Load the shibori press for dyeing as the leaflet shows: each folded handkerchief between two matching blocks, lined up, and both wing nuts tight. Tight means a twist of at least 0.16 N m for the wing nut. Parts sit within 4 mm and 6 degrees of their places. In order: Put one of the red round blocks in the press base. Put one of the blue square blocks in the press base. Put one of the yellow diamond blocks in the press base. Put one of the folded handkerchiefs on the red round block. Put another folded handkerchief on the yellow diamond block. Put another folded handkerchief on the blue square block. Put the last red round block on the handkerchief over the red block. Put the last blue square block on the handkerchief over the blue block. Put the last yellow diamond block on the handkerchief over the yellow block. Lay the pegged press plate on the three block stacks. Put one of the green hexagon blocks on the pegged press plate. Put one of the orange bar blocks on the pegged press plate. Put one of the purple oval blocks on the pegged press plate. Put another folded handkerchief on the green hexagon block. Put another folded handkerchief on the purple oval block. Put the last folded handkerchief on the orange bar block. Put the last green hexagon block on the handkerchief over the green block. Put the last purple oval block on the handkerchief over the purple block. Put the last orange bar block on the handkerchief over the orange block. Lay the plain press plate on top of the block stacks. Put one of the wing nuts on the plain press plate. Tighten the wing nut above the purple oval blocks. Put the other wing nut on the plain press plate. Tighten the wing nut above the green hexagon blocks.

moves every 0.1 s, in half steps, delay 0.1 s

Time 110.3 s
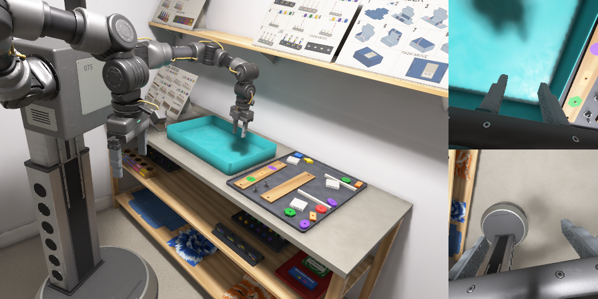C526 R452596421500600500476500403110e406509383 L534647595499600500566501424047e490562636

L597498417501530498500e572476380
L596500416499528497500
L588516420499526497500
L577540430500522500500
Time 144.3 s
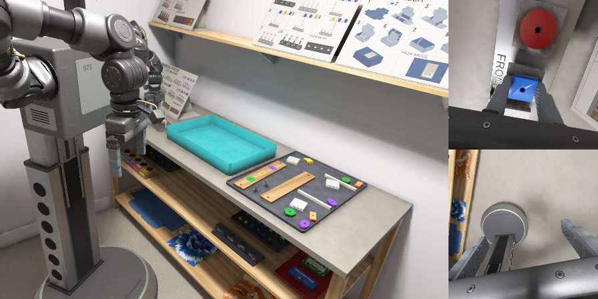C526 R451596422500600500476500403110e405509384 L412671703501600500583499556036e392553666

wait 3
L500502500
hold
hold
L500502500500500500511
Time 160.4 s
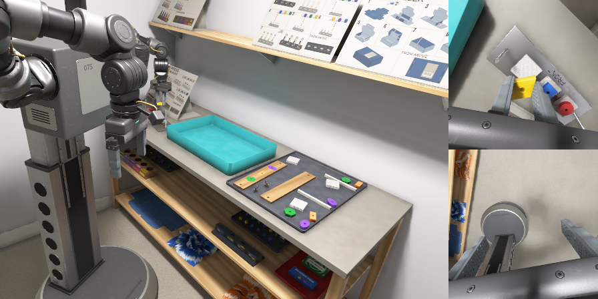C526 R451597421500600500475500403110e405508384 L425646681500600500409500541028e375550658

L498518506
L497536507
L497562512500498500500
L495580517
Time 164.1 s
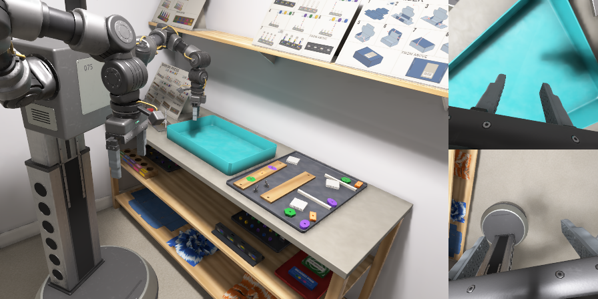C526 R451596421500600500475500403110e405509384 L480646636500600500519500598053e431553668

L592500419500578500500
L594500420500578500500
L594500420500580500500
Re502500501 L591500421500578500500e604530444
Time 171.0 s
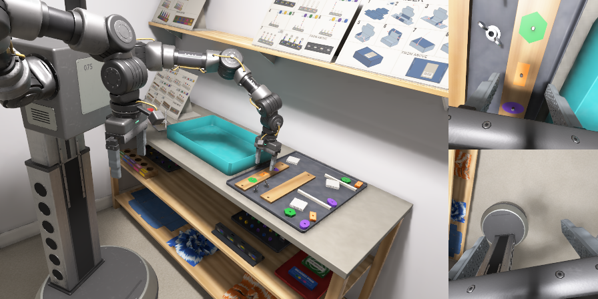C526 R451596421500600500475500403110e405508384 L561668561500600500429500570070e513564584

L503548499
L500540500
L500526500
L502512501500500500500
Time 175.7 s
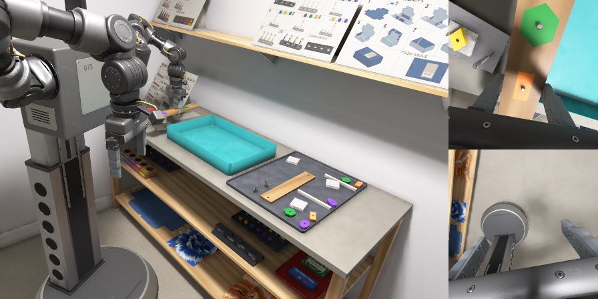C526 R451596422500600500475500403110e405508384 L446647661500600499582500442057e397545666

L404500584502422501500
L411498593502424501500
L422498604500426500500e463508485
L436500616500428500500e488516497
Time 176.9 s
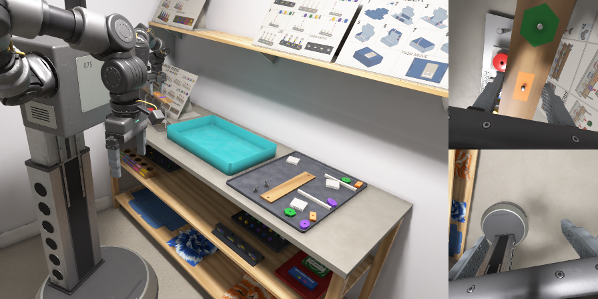C526 R451596422500600500475500403110e406508383 L410647729501600499583500556057e403556668

Le527520503
L500494504
L500500500
hold
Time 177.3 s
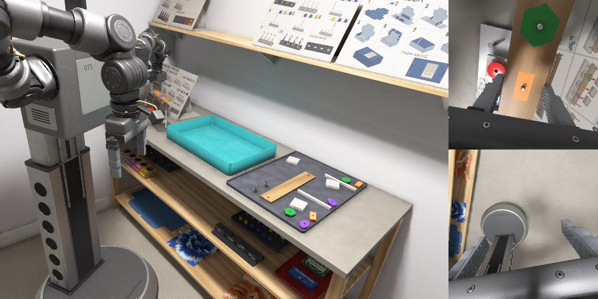C526 R451596421500600500475500403110e405509384 L409647733500600500583500556057e411560669

hold
hold
hold
hold
hold
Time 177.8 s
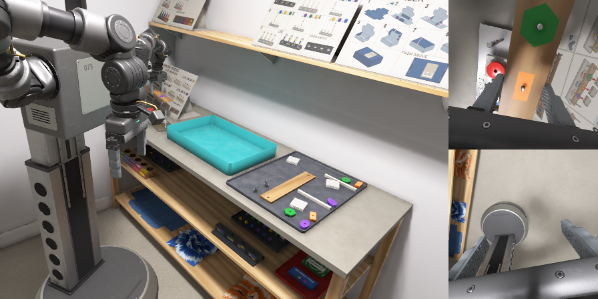C526 R451596422500600500475500403110e405509384 L410647733500600500583500556057e411561669

L501500477
L503502451
L503496430
L504494417
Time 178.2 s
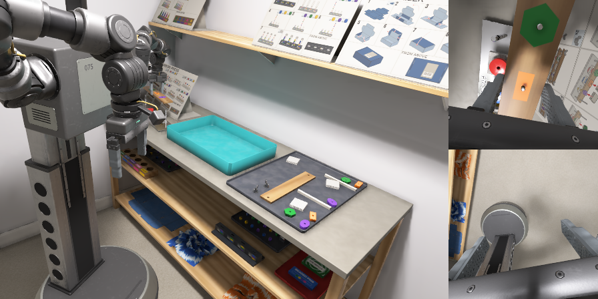C526 R452596422500600500475500403110e405509384 L410648728499600500583500556057e403557668

L507494412e413468470
L510498413e429480473
L509502426498498499500
L507508442
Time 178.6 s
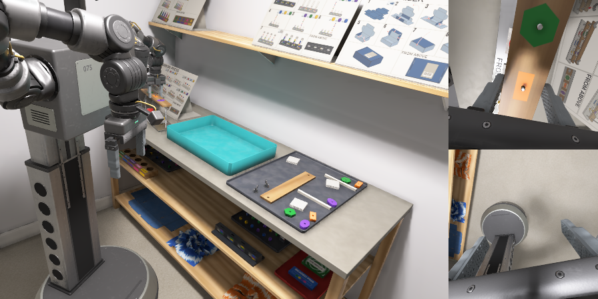C526 R451596421500600500475500403110e405509384 L411647711500600501583500555057e383551662

L502514464
L501514487
hold
hold
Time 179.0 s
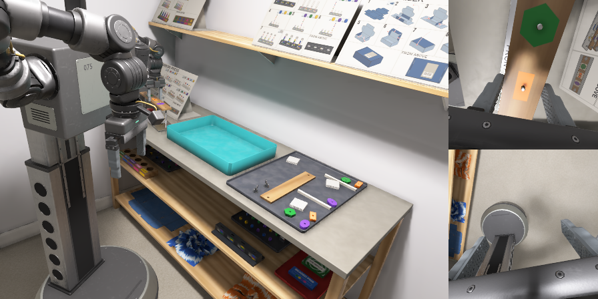C526 R451596421500600500475500403110e405508383 L412649703500600500583500556057e378552660

hold
hold
hold
hold
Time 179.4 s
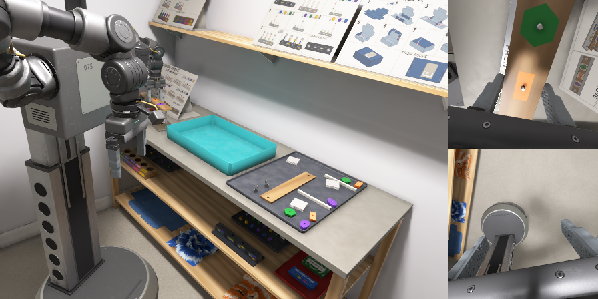C526 R451596422500600500475500403110e405508383 L412649703500600500583500556057e378552660

L501504498
L501506498
L500508500
L500508500
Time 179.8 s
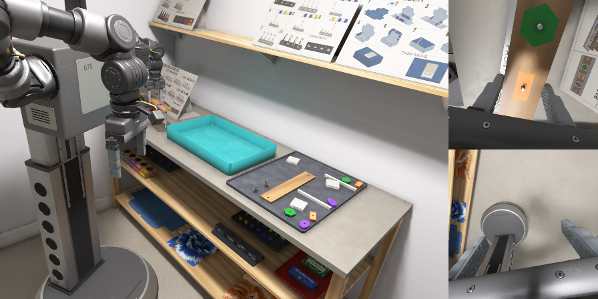C526 R451596422500600500475500403110e405508383 L412650703500600500583500556057e378553660

hold
hold
hold
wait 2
L500520500
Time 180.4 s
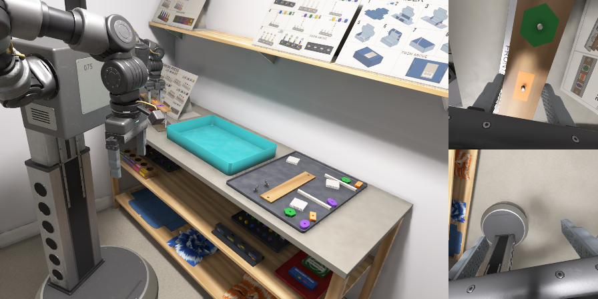C526 R451596421500600500475500403110e405508383 L412651703500600500583500556057e378553660

L500544500
L500560500
L500564500
L500552500
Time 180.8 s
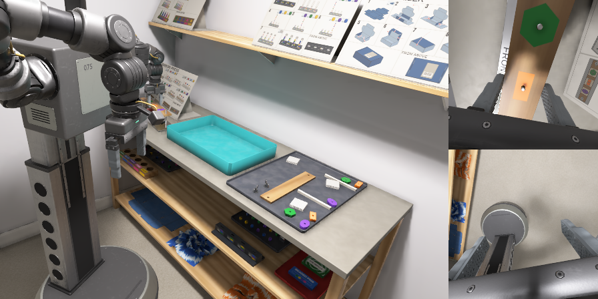C526 R451596421500600500475500403110e405508383 L412660703500600500583500556057e379559661

L498536499
L499516497
L501504498
hold
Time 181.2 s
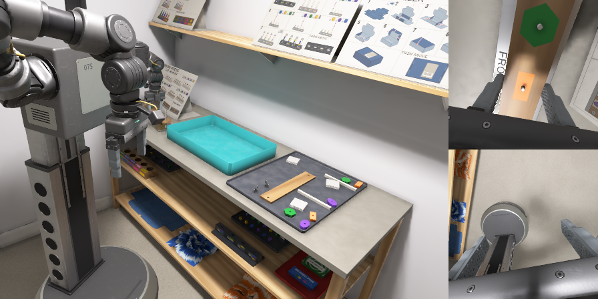C526 R451596421500600500475500403110e405508383 L412668703500600500583500556057e381564662

hold
hold
L500502500500502500511
hold
hold
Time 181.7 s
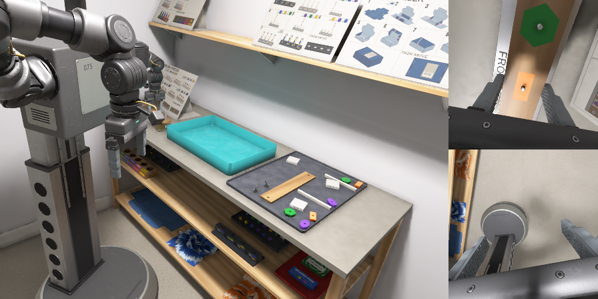C526 R451597421500600500475500403110e405508383 L412668703500600500583500556063e381565662

L500502500500500500500
L501488498
L501466498
L505438493
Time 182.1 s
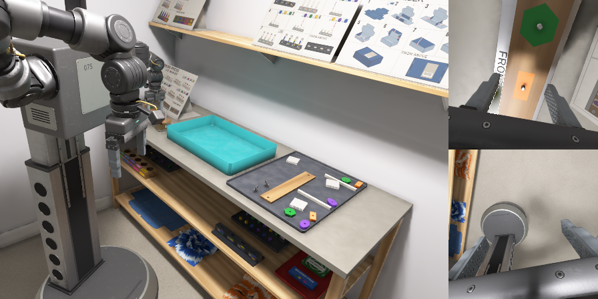C526 R451596422500600500475500403110e405508383 L412666703500600500583500556068e381564662

L515412480
L532412459500500500484e481448488
L554434434500502500500e489464491
L570462415500504500500e505464498
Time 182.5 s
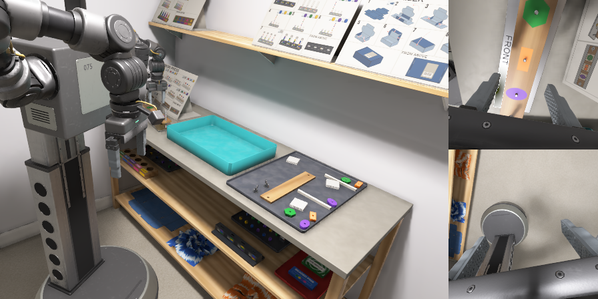C526 R451597421500600500475500403110e405508384 L417650697500600501583500556068e378553660

L581486404497506501500e525468508
L587498395497506501500
L590500393498506499500
L589502392498506499500
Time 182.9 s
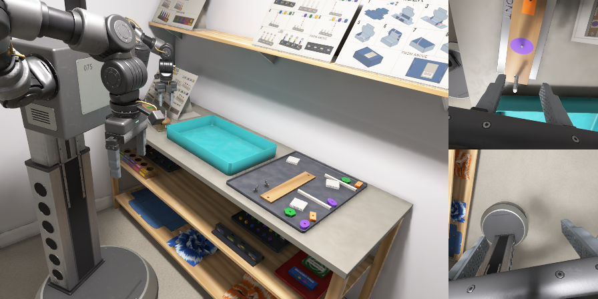C526 R451596421500600500475500403110e405508384 L434646676499600501585500552052e382548661

L588500394498506499500
L588500394498508499500e591518527
L587500395498508499500
L589500396500508500500e630500520
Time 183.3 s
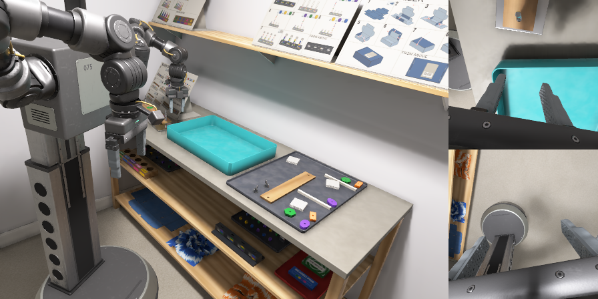C526 R451597421500600500475500403110e405509384 L453646653500600500588500548052e397550666

L584500397500508500500
L585502395498510499500e646516498
L588500394498510499500e648526488
L585500395499508502500e651540476
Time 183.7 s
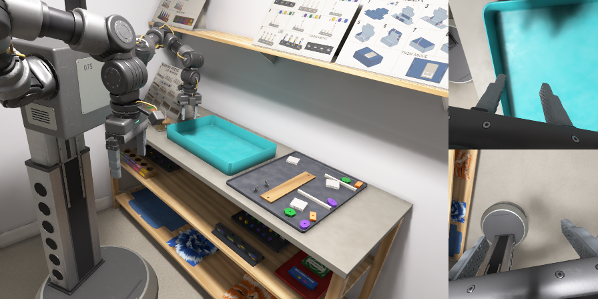C526 R451597421500600500475500403110e405508383 L471647631500600500591500542052e427552669

L584500397500508500500e645556463
L579500405500508500500
L564500425500506500500
L550502438500504500500
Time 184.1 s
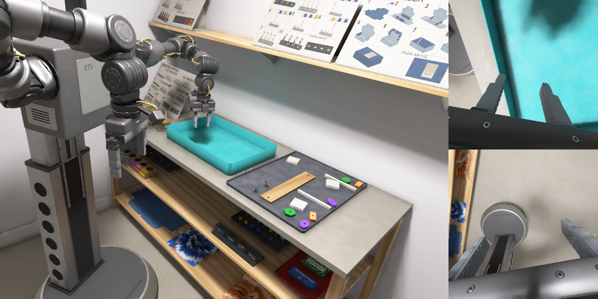C526 R451597421500600500475500403110e405508384 L488647610500600500593500537052e457562661

Re498500499 L545500443498506499500e571512460
L558498429500506500500e586500445
L577498409501508498500e607490421
Re500500500 L584502397500508500500e608478407
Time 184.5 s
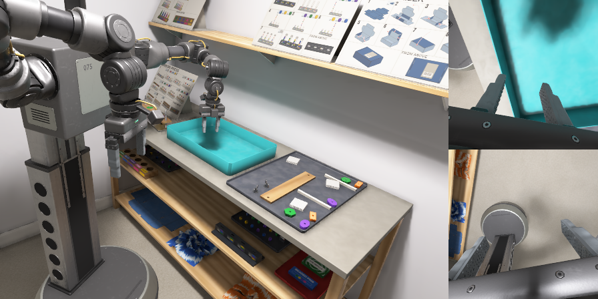C526 R451596422500600500475500403110e405508384 L500646596500600500594500533052e474565651

L586500393500508500500e601462399
L586498393500508500500e592452389
L584498398501508498500e577450387
L585498399499508497500e566464384
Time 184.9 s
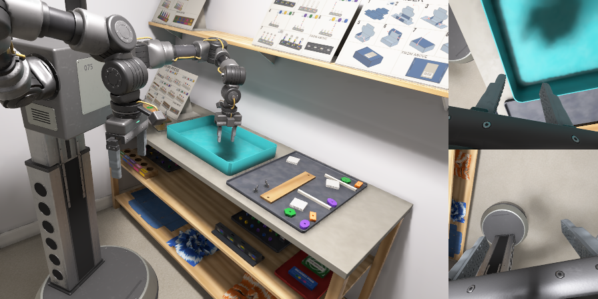C526 R451597421500600500475500403110e405508384 L518647573499600500596501527052e496558629

L586498397499508497500e555482384
L585512395500508500500
L584526398500506500500
L579544403498506499500
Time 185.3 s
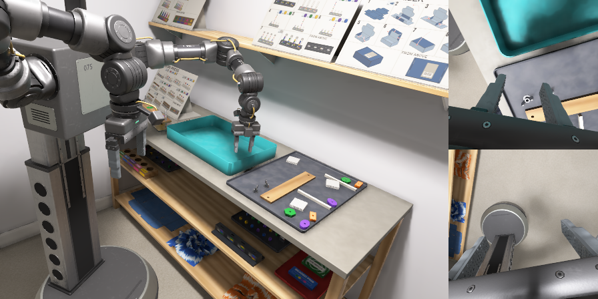C526 R451597421500600500475500403110e405509384 L536648551499600501598501522052e508554603

L572562411498506499500
L567574417499506497500
L562576424499504497500
L546564441
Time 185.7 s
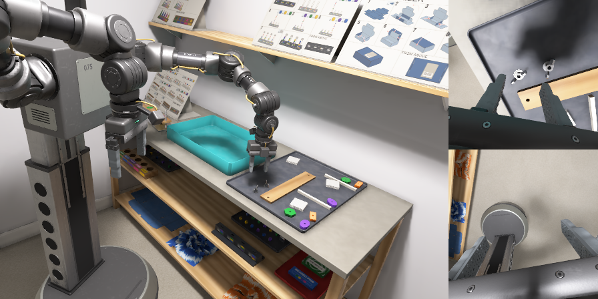C526 R451596421500600500475500403110e405508384 L552661532499600500598501518052e513563575

L529544462
L517524481
hold
L501504503
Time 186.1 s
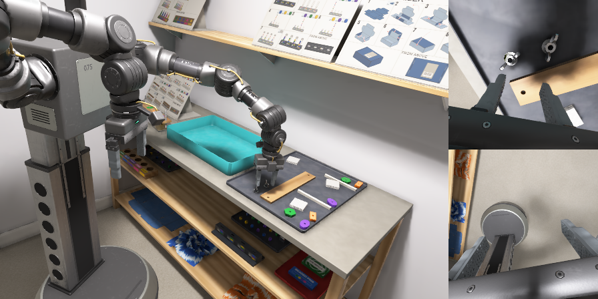C526 R451597421500600500475500403110e405508384 L558668525500600500598500517052e511573557

hold
hold
hold
hold
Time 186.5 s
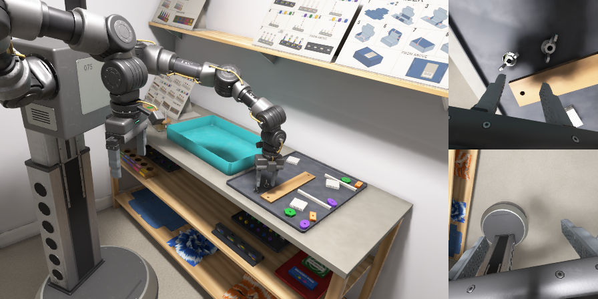C526 R451597421500600500475500403110e405508384 L558669525500600500598500517052e511573557

hold
B500500500
B507500495
B521500486
B535500480
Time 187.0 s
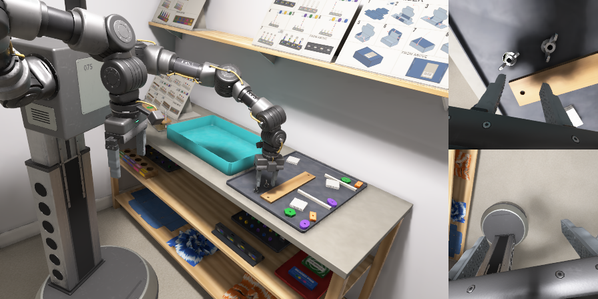C526 R451596421500600500474500403110e404508383 L558669523500600499599500516052e512573555

B544500480
L509508495 B545500478
B538500481
L493494506 B524501490
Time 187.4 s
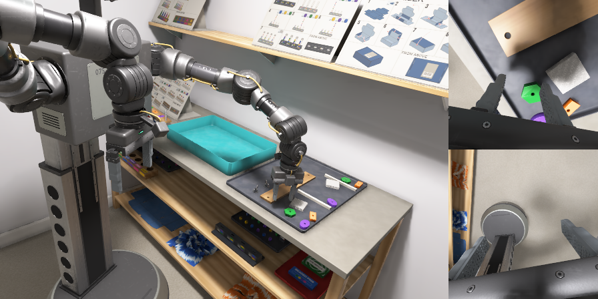C526 R458597406500600500466500406110e408508374 L574669499500600500600500508052e530573536

hold
L489490511
hold
hold
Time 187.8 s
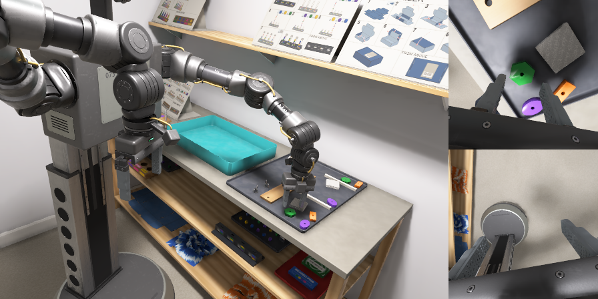C526 R463597403500600500465500406110e411508371 L579669494500600500600500506052e536573533

hold
hold
hold
hold
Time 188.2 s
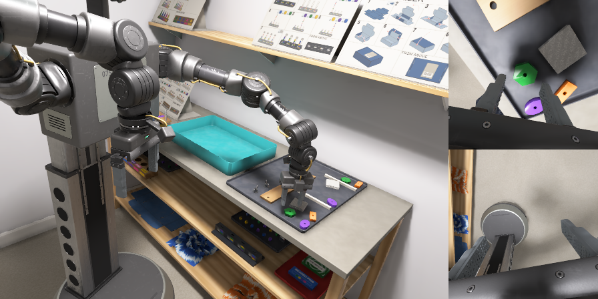C526 R462597403500600500464500407110e411508371 L579669493500600500600500506052e536573531

hold
hold
L503516499500498500500 B500500500
L506530502502498501500
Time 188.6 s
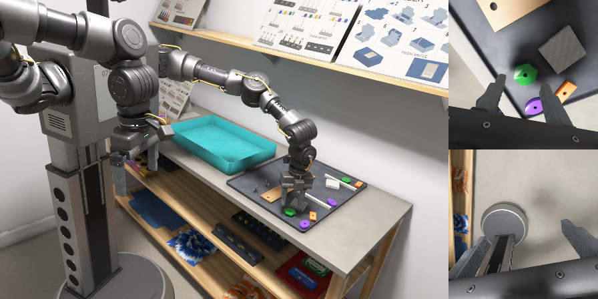C526 R461596404500600500464500407110e411508371 L578668494500600499600500506052e536573531

L503540503502498501500
L501536503
L497532501
L498520499
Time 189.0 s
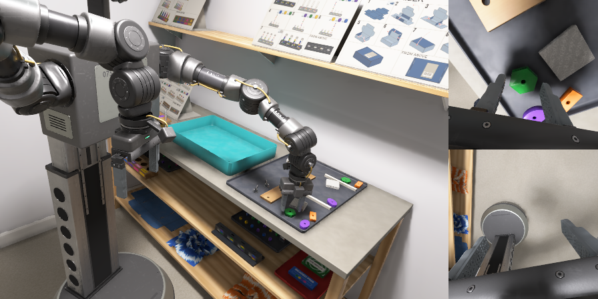C526 R461597403500600500464500407110e411508371 L579676494500600500600500507052e534579527

L500512500
hold
hold
L500498500500500500481
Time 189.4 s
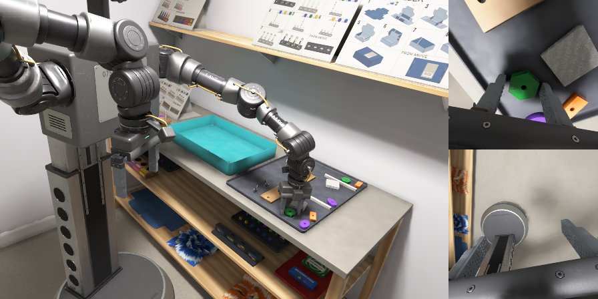C526 R461597403500600500464500407110e411508371 L579679494500600500600500507052e533582526

hold
hold
hold
hold
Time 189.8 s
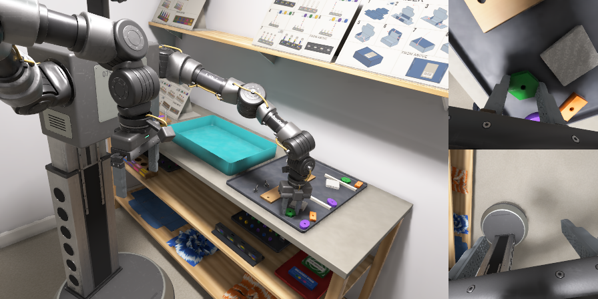C526 R461597403500600500464500407110e411508371 L579679494500600500600500507039e533582526

L500500500500500500492
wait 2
L497480501
L496456505
L486436529
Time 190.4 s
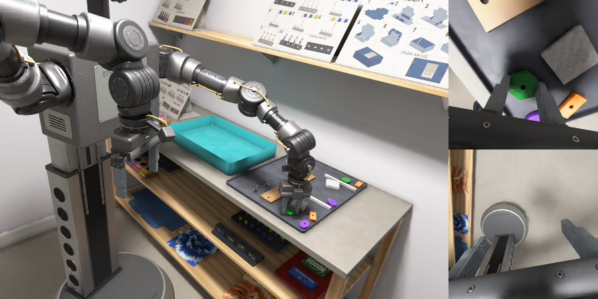C526 R461597403500600500464500407110e411508371 L579676494500600500600500507039e533581527

L465432557500498500500
L449436585e530438647
L438450602499496502500e514448647
L432456610
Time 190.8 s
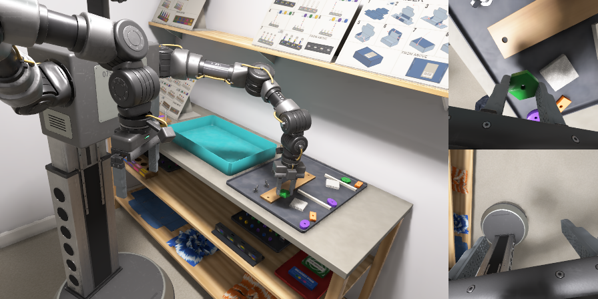C526 R461597403500600500464500407110e411508371 L571663507501600500600499508039e540568549

L430460611501494503500
L429462613501494503500
L429464613501494503500
L428464615501494503500e460476626
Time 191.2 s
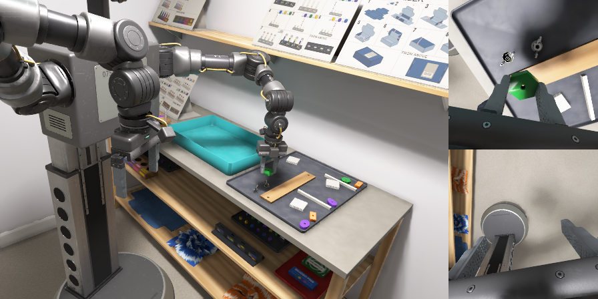C526 R461597403500600500464500407110e411508371 L557654531501600500599499512039e539561579

L431466614501492503500
L431474612499492502500
L428480615501492503500
L427488617501492503500
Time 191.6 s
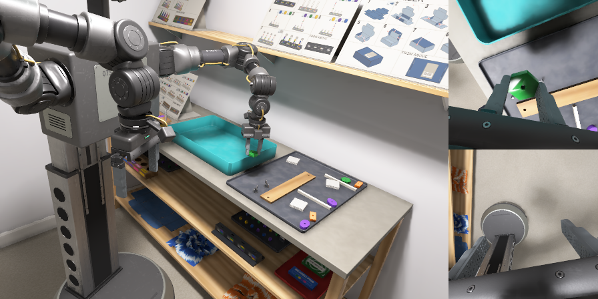C526 R461597403500600500464500407110e411508371 L543648555501600500598499517039e529558606

L427496617501492503500
L427500617502492501500
L428500615502492501500
L435500603500494500500
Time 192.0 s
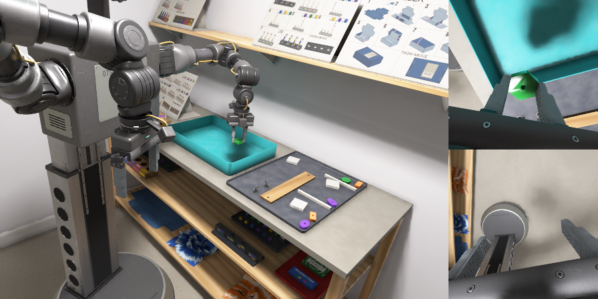C526 R461597403500600500464500407110e411508371 L528646579501600500597499523039e509561630

L443502589499494502500
L443502589501494503500
Re499500502 L437500599502492501500e376492552
Re499500502 L432500610500492500500e364462545
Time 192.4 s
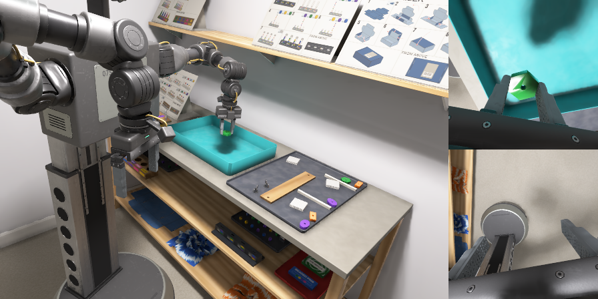C526 R461597403500600500464500407110e411508371 L515647599500600500596500527039e485565645

L427498617500492500500e365432532
L431498612501492498500e381424515
L431498614503492499500e385434506
L432498617500492500500
